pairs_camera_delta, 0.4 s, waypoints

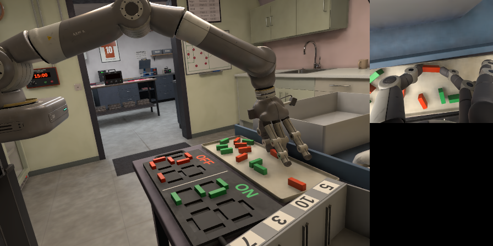R 293 85 783, 24 95 22, 19 18 -97, 40, tips 0 -33 176, 30 119 162, 0 30 178, -30 116 164. Camera 337, -11 -96 -24

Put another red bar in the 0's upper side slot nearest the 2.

position x=-9 y=-22 z=-6 rotation rx=+0.4 ry=+2.9 rz=+0.8 grip=-15 thumb thumb_x=+0 thumb_y=+3 thumb_z=-1 index index_x=+0 index_y=-6 index_z=+5 middle middle_x=+0 middle_y=-5 middle_z=-1 ring ring_x=+0 ring_y=-2 ring_z=+1
